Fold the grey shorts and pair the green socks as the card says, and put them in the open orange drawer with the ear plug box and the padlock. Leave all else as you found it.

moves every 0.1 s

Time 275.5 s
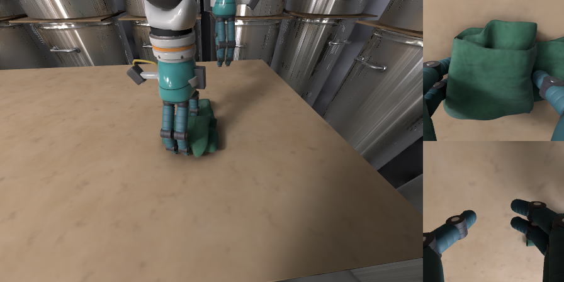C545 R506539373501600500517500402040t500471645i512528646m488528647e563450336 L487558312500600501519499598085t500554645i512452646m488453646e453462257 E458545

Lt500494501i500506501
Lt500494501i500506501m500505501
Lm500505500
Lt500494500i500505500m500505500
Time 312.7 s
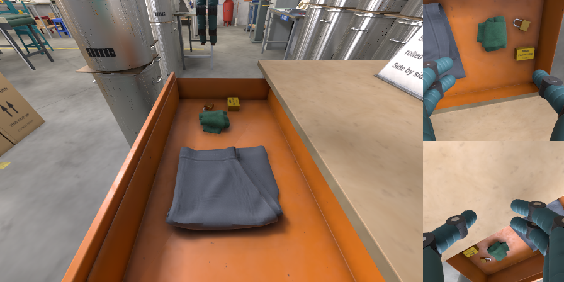C545 R592510327500600500447500415040t500471645i512528646m488528647e624464260 L500518367502598518512482598092t500555646i512446647m488446647e468461288 E500544

hold
hold
hold
hold
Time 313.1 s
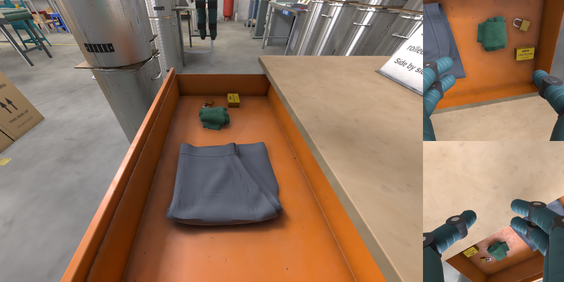C545 R592510327500600500447500415040t500471645i512528646m488528647e624464260 L500518367502598518512482598092t500555646i512446647m488446647e468461288 E500545

hold
hold
hold
hold
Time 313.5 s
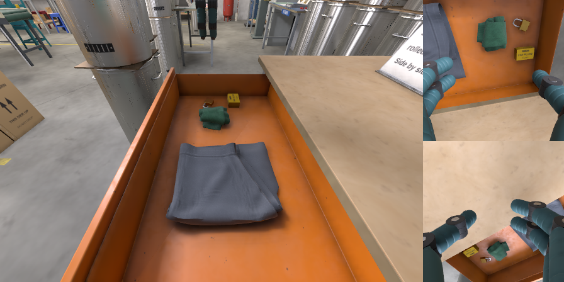C545 R592510327500600500447500415040t500471645i512528646m488528647e624464260 L500518367502598518512482598092t500555646i512446647m488446647e468461288 E500545

done
